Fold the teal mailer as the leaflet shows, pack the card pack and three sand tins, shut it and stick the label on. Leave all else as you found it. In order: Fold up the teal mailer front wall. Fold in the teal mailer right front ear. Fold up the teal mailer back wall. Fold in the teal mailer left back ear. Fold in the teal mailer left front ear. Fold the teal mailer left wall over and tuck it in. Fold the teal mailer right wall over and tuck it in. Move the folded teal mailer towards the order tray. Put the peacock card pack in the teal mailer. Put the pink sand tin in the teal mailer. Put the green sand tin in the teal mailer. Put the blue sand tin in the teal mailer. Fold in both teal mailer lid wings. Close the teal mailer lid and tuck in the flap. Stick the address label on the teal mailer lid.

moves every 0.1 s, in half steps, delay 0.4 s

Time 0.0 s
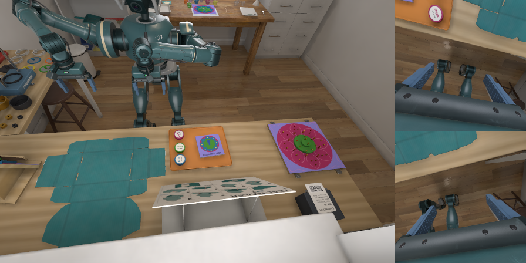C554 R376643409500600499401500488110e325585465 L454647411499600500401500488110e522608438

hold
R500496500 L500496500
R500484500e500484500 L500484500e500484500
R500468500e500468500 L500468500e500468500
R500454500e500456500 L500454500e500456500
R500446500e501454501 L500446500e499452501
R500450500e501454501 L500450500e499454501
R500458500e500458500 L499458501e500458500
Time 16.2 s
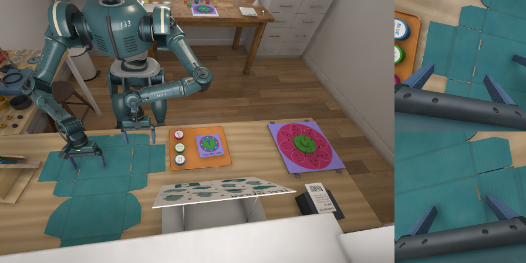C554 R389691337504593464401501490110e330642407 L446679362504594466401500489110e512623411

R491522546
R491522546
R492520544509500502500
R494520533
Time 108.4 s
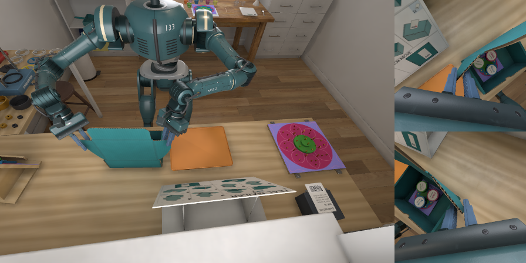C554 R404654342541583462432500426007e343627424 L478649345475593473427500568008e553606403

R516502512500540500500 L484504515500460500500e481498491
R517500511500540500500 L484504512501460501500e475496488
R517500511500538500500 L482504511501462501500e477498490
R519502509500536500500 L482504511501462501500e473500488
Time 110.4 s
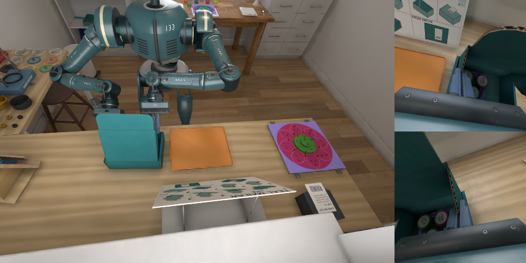C554 R414662355499548412400503502002e346643434 L467657361507565424401498490002e537611398

R506520508486496501500 L495528514487502499500
hold
L496510504506504500500
hold
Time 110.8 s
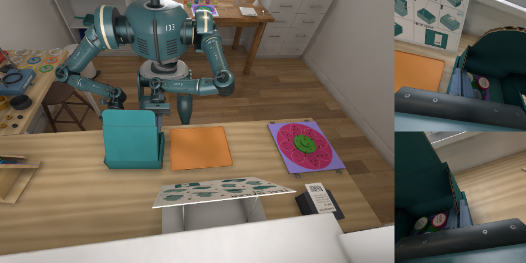C554 R414667357500525403400504501002e346648442 L467663365507544411400496491002e533617398

hold
L496508504507504498540
L496508504507504498540
L497504500503502500540
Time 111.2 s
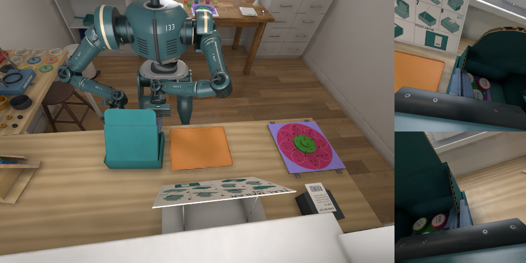C554 R414668358500522402400504501002e346649443 L467664366507541409401496491002e532618398

L499502499503500500535
hold
hold
hold
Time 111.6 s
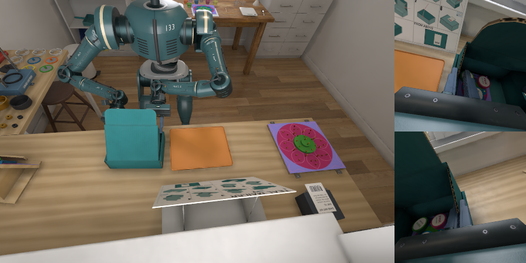C554 R414667358500523403400504501002e346649443 L467665367506543410400496492024e532619398

hold
L500498500501502501500
L502488504514506502500
L502476510528512502500
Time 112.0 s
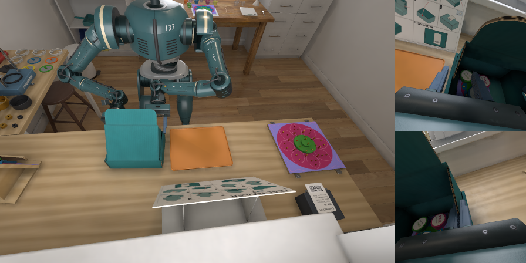C554 R414667358500523403400504500002e346648443 L466665367506544410400497492050e532619398

L503470514535514503500
L501470517534514504500e541464505
L501474520534514507500e544464508
L501476523533516509500
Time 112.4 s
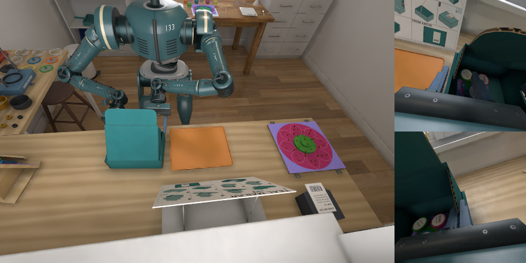C554 R414667358500523403400504500002e346648443 L467663367502553415400496496050e537616398

L502478524533516511500
L501478525530516506500
L498472528518518487500
L494464533507520466500
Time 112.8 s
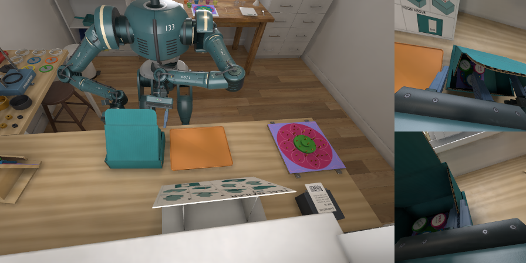C554 R414667358501523403400504500002e346648443 L467657372490572431400491505050e546609400

L492460536501522455500e437436474
Re499498499 L491460533499522450500e427434476
L491460530499522450500e423438483
L485464525500524453500e425444490
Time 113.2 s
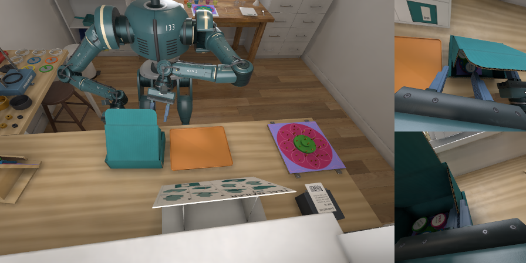C554 R415667358501523403400504500002e346649443 L466651378489582444401498517050e547602400

R500506500 L475462512498530458500e433428498
L466468501497536462500e435430505
L459472495497538465500e442448507
L456472489499538466500e447464508
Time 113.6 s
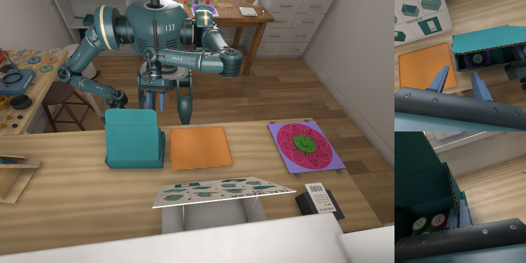C554 R415667358501522403400503500002e346649443 L464642384508583444411531533050e532589396

L453472486500540467500
L450474484502544472500
L445480474508544483500
L439488463514544497500
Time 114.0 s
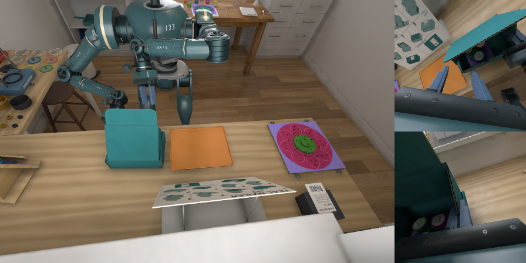C554 R415667358501523403400503500002e346648443 L456636383514579440434553554050e519577398

L436492454519544506500e512530490
L433494452522546509500
L431494450523548510500
L434496453522546512500
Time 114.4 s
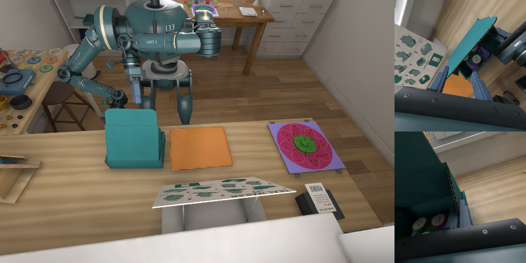C554 R415667358501523403400503500002e346649443 L444631378506581441462556573050e514575398

L448506462519536509500
L462518476513526507500
L479530494503514506500
L492538509494506503500
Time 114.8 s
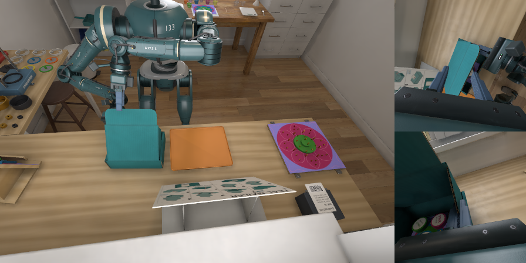C554 R415667358501523403400503500002e346648443 L431630368483589457486541590050e514583396

L499544518486500501500
L501548520480500498500
L502552515477500498500
L502554507479498499500e496510499
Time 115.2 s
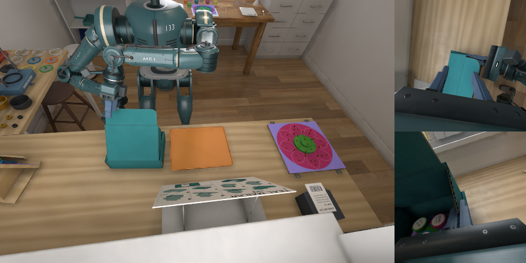C554 R415668358501522402400503500002e346649443 L425635366475590463496537593050e513588395

L503552494486498501500
L502550486
L503546476501500499500
L504550463507500498500
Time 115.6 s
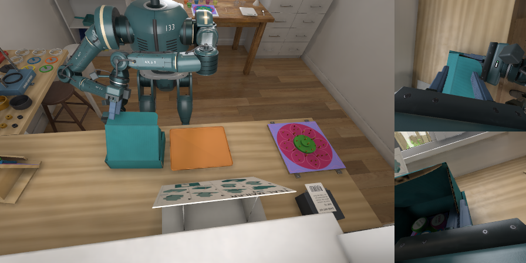C554 R415668358501521402400503500002e346649443 L425645370475583450496550586050e513590395

L501544455508498500500
L500526462510498501500
L500518467508500500500
L502512472506500500500
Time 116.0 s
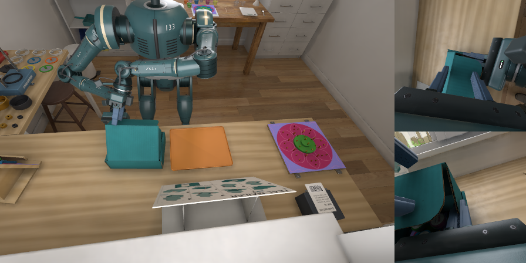C554 R415668358501522402400503500002e346649443 L425653366475584451497550587050e513595394

hold
L502504491
L503502500
L502498507496498499500
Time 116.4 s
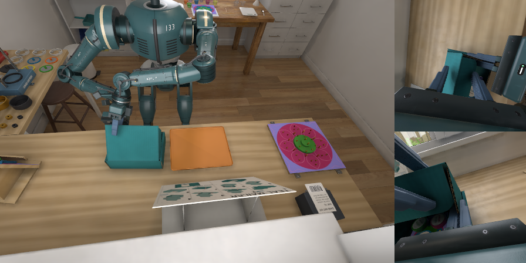C554 R415668358501522403400503500002e346648443 L425657360475587457497544590051e512598394

L501490523490498499500
L500480535486500501500
L502470540484500499500e501472501
L501468534484498499500e497466503
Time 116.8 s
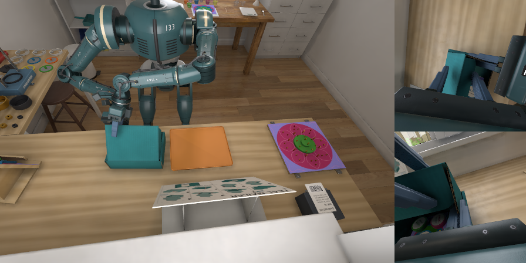C554 R415668358501523403400503500002e346648443 L425657360476586456497545589051e512598394

L499478521e496480502
Le500496500
hold
L500502500
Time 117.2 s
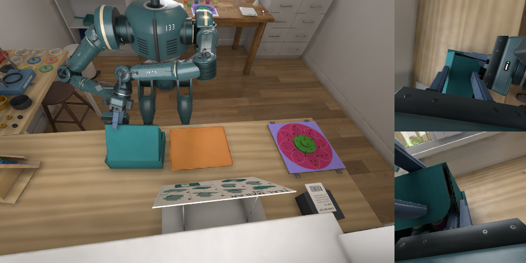C554 R415668358501523403400503500002e346649443 L425651368476581447497554584050e512593395

R500500500500500500500
hold
hold
hold
